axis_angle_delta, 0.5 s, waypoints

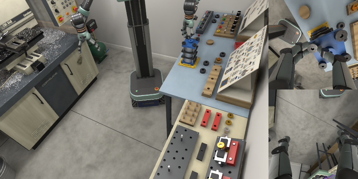R 438 -361 1097, 12 2 -99, 0 100 2, 126, tips 0 -75 146, 12 74 147, -12 74 147. L 354 379 1046, 0 -1 -100, 86 51 0, 19, tips 0 18 145, 12 -18 146, -12 -17 146. Base. Camera 1573 85 1866, -67 -11 -74, 1 99 -15

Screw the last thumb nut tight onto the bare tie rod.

right position: 0.0 0.0 0.0
left position: 0.0 -0.1 0.0; rotation: 0.00 0.00 -1.00 47.5; gripper: 0.4; thumb: 0.0 -1.0 -0.4; index: 0.0 0.9 -0.3; middle: 0.0 0.6 -0.2
base: 0.0 0.0 0.0
